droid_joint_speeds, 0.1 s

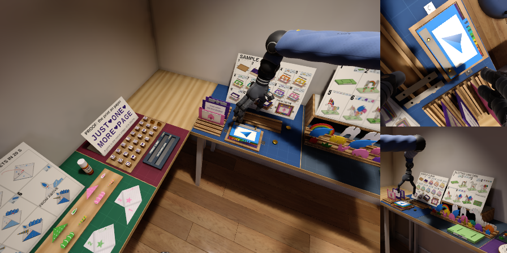R joints 93 36 -109 85 -71 10 15, 848 -240 918, -5 11 -99, -56 82 12, 120, tips 0 -74 177, 15 69 178, -15 69 178. Torso joints 777. Base. Camera 136 0 1589, 65 6 -75, 9 -100 0

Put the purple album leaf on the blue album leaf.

[0.10, -0.09, 0.02, -0.07, -0.03, 0.10, 1.36, 0.33, 0.000, 0.023, 0.001, 0.000, -0.035, 0.000, 0.000, -0.035, 0.000, -0.019, 0.000, 0.000, 0.00]
